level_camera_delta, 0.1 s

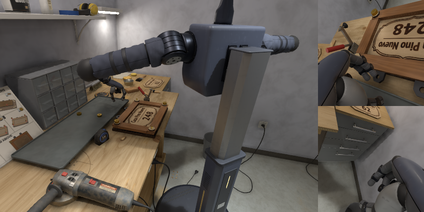R 472 423 1341, 0 100 0, -60 0 80, 18, tips 15 24 125, 15 69 126, 6 44 74, -9 40 66, -21 39 60. L -242 472 1026, 1 100 -1, -86 0 -52, 37, tips 15 -21 125, 24 -73 125, 6 -73 125, -10 -41 66, -22 -39 60. Base. Camera 586, 2 45 90, 100 -4 0

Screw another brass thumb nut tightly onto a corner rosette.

R500500500500500500501t500500500i500499500m500500500l500500499 L473500493500482501501t500501500i500499500m500500500l500500500 B500500500
